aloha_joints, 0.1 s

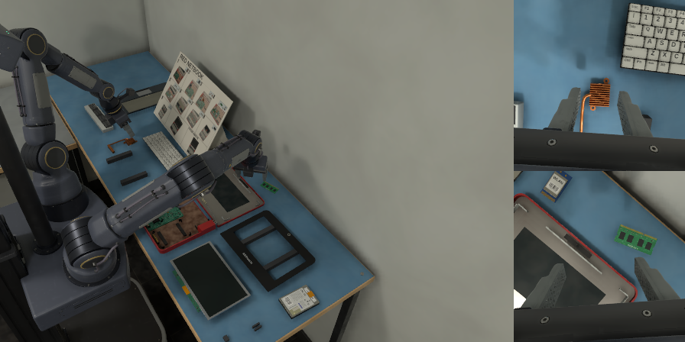R joints 5 53 24 68 -35 51 -21, 651 -105 84, 26 23 -94, 71 -70 3, 82. L joints 23 12 -7 121 -17 23 -16, 389 385 59, 30 1 -95, 5 -100 0, 44. Torso joints 480. Base. Camera -8 -1016 1160, 44 58 -68, 83 -56 5
[0.406, 0.209, -0.126, 2.106, -0.304, 0.397, -0.272, 0.40, 0.088, 0.924, 0.411, 1.189, -0.605, 0.893, -0.375, 0.74, 0.480, 0.000, 0.000, 0.000]

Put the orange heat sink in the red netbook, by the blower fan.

[0.406, 0.209, -0.126, 2.106, -0.304, 0.397, -0.272, 0.40, 0.056, 0.958, 0.353, 1.109, -0.596, 0.893, -0.241, 0.74, 0.480, 0.000, 0.000, 0.000]
